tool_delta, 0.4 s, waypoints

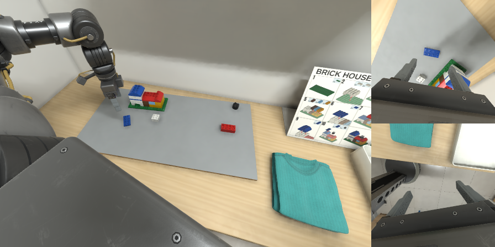R 486 327 -69, 0 100 0, 100 0 10, 110. L -286 471 504, -1 100 0, -25 0 97, 79. Base. Head 32 51. Camera 611, 0 78 63, 100 0 0

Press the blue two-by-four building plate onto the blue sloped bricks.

R500500500 L500499508500500502500 E499499
